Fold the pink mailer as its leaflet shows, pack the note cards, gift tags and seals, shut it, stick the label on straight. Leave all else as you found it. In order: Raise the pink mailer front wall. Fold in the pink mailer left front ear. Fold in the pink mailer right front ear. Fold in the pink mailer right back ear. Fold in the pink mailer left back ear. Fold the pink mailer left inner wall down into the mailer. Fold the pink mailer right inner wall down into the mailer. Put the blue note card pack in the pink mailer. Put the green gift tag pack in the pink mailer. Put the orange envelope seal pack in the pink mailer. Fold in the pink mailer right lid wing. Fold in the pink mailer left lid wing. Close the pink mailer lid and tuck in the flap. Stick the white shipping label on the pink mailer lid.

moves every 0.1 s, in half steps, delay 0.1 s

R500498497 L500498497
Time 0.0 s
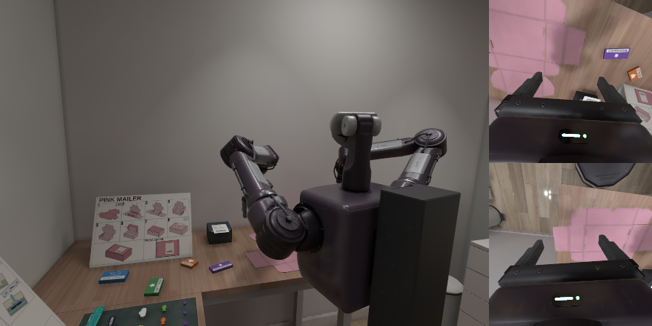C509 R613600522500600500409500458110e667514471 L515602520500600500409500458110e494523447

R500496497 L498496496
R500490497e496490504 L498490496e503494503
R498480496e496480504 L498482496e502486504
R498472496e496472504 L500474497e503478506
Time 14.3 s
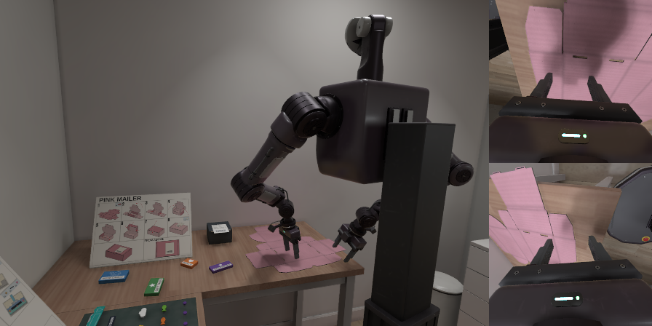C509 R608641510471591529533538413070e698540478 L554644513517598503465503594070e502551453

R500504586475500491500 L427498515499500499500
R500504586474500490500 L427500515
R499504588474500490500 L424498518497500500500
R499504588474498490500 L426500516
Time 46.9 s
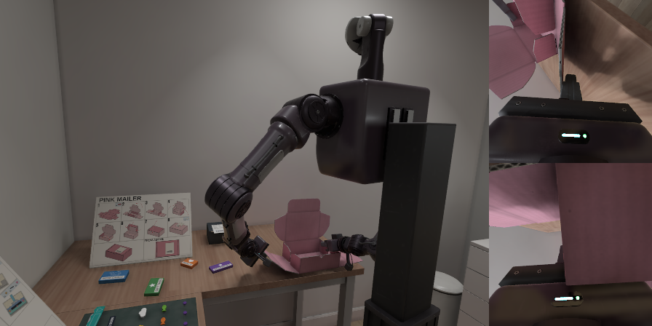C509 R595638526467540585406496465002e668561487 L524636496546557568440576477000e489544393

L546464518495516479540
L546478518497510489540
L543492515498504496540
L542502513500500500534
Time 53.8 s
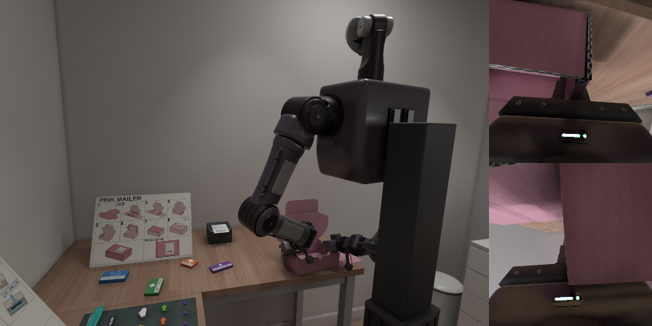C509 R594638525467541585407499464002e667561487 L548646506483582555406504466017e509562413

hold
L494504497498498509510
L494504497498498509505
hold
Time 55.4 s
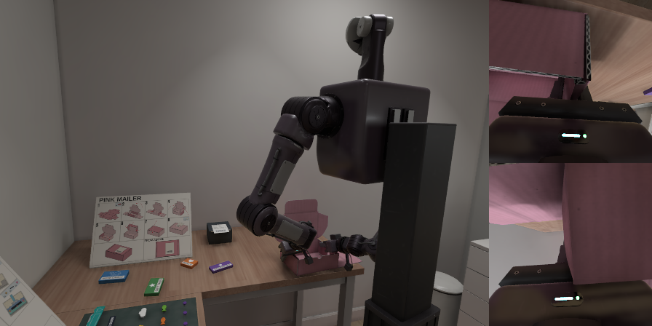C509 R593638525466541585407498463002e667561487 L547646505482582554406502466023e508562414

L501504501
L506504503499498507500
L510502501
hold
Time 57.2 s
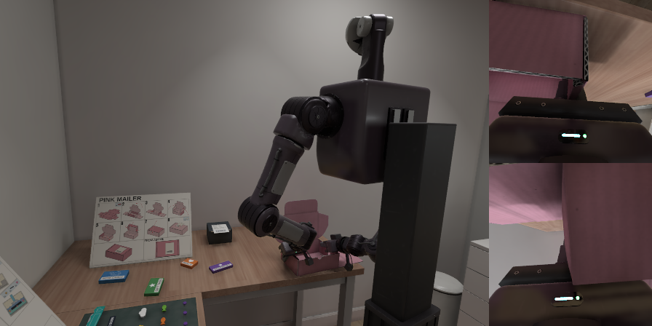C509 R594638525468541585406500465002e667561486 L548647505482582555406503466009e509562414

L503502500499498504500
L501508499
L501514499500496500504
L501518499
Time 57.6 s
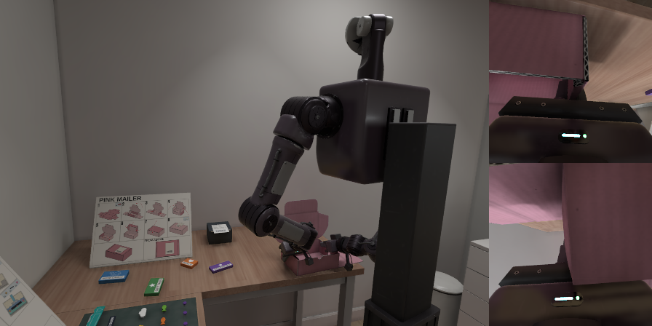C509 R594638525468541585406500465002e667561486 L548647506481582554406501466009e509563415

L501522499
L501526499
L503520500501498501500
L503520500502498504497
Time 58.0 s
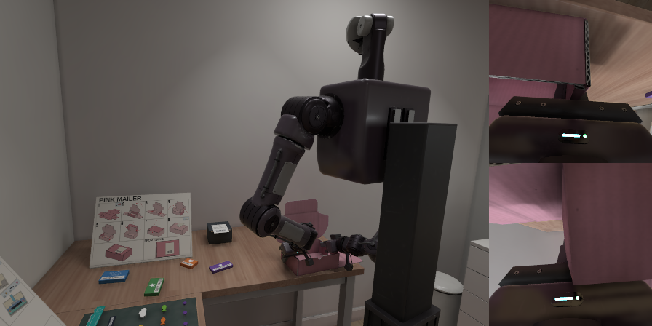C509 R594638525468541585406500465002e667561487 L548648506481583553406501466013e510563415

hold
L501520501503498503500
hold
hold
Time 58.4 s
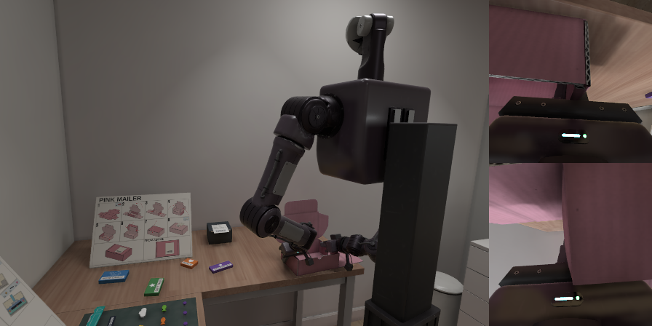C509 R594638525468541585406500465002e667561487 L548649505482583552406501466013e510563415

L501518501504500504497
hold
hold
L501508501504500504497
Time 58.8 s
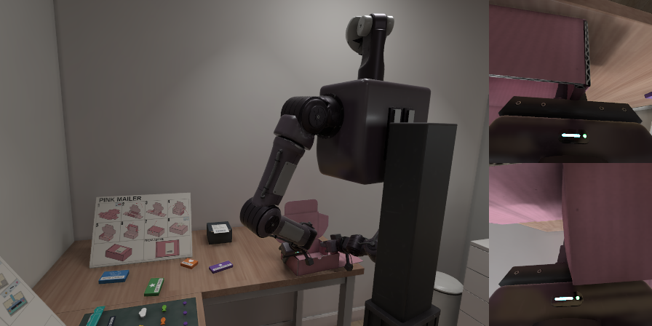C509 R594638525468541585406500465002e667561487 L548649505481583552406501465010e510563415

R500500503504500501523 L500500500
L501498501
hold
hold
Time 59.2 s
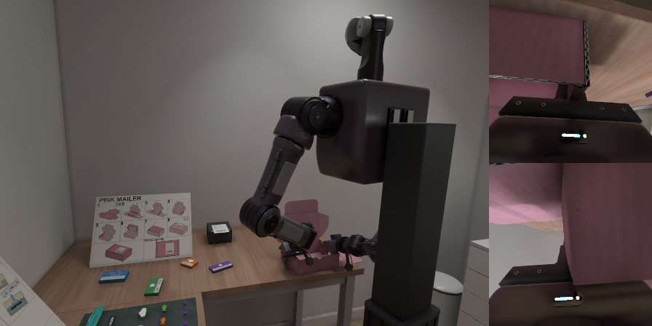C509 R594638525468540586406500465005e667562486 L548648506481583553406500466009e510563415

hold
hold
R499496501501498501500
R502464491489496509500e543478512
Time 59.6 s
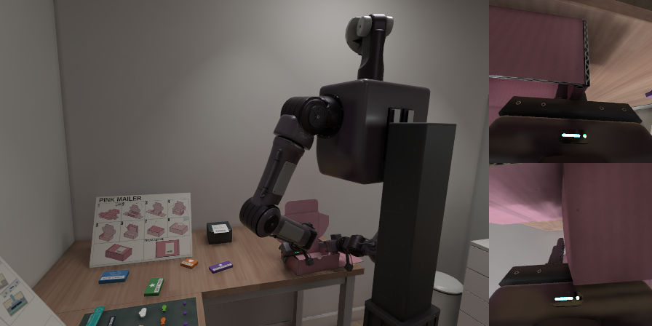C509 R594638525468540586406500465025e667562486 L548648506481583553406500466009e510563415

R506430481477494517475e584454514
R519428482473492518500e593436525 L500500497
R532446488473490521500
R551478500473490521500
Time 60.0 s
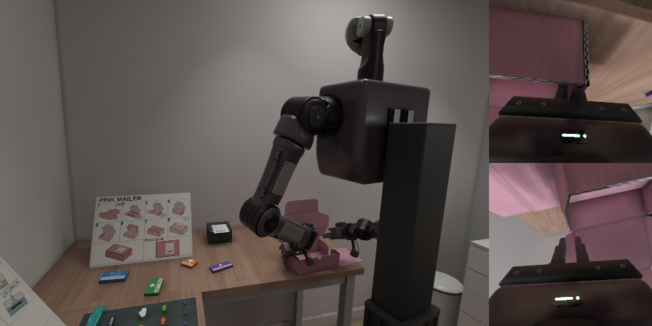C509 R597625522459550576409483462010e681553490 L548648506481582554406500466009e510563415

R569504511471492520500
R580520516470492519500
R586528518470492521500
R589530518470492521500
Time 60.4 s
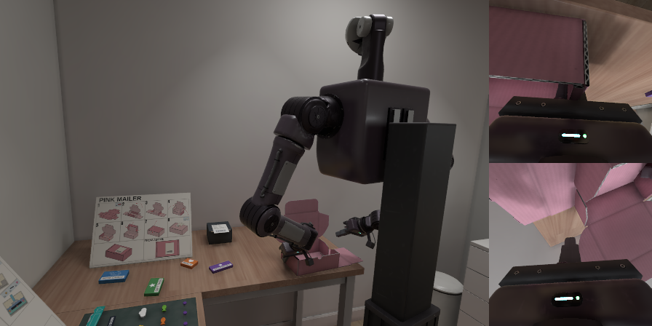C509 R615628525444559558417458464000e699529499 L548648506481582553406500466009e510563415

R589528518470490519500 L499500499503498500500
R587528520470490519500 L499500499505498494500
R583532519471492520500 L499502499506498487500
R560552514478494515500 L499502499508498483500
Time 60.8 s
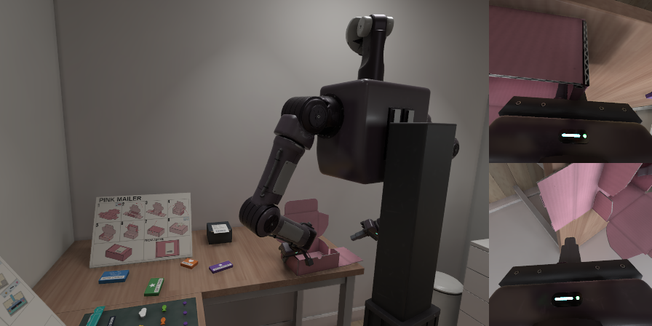C509 R633633530433561542426441469000e702520501 L548648506483582554406504466009e509563414

R533570508483496509500 L499500499509498484500
R511548502 L499500499509498484500
R497514500 L499500499509500484500
R473500500e491506510 L500500500508500488500
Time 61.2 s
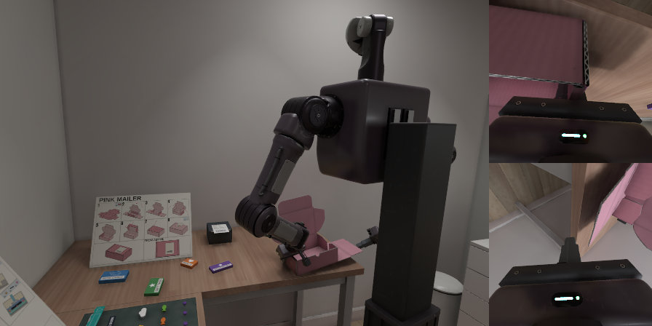C509 R639644531429561534430433474000e700527500 L547648505495581558408519466009e506560408

R448498504
R438498506500500500500
R441500503 L500502500501498501500
R463498502 L500500500500498508500
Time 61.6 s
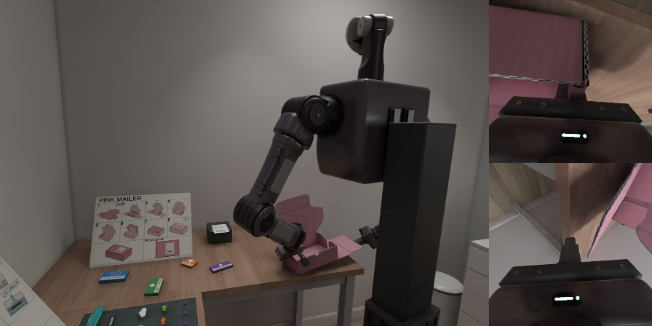C509 R629644533429561534430433474000e697528502 L547648505496581559408520466009e506560408

R484494499 L503500500498500514500
R486478495492494506500 L503500500498500517500e511510524
R475460491484490512500 L503500500498498517500
R466452490481486518500 L504502501497498516500
